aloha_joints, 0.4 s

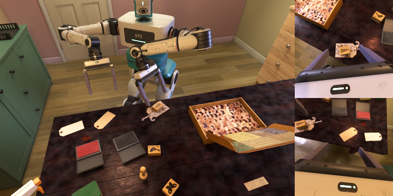R joints 94 42 -84 118 -104 68 38, 495 -53 102, 43 38 -82, 66 -75 0, 128. L joints 119 32 -112 117 94 -100 151, 412 230 85, 16 47 -87, 95 -32 0, 128. Torso joints 197. Camera 1054 491 732, -65 -32 -69, -42 91 -2
[2.070, 0.554, -1.958, 2.050, 1.647, -1.748, 2.631, 1.00, 1.639, 0.736, -1.468, 2.051, -1.813, 1.181, 0.660, 1.00, 0.197]

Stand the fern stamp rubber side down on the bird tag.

[2.178, 0.512, -1.970, 2.022, 1.755, -1.745, 2.605, 1.00, 1.639, 0.737, -1.468, 2.052, -1.814, 1.181, 0.661, 1.00, 0.197]
